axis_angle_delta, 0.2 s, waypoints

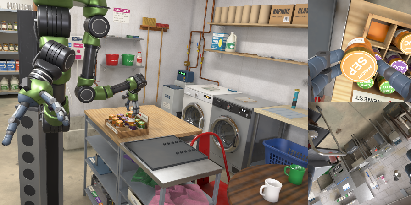R 287 -676 1304, 43 -70 -57, 88 19 43, 126, tips 0 -75 146, 12 74 147, -12 74 147. L 258 430 1026, 2 -1 -100, -77 64 -3, 41, tips 0 29 145, 12 -29 146, -12 -28 146. Base. Camera 651 -1230 1549, -14 96 -25, 98 17 8

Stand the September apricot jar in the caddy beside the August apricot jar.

right position: 0.0 0.0 0.0
left position: -3.9 1.0 -1.4; rotation: 0.00 0.01 1.00 11.0; gripper: 2.6; thumb: 0.0 -1.4 -0.4; index: 0.0 1.2 -0.3; middle: 0.0 1.1 -0.3
base: 0.0 0.0 0.0
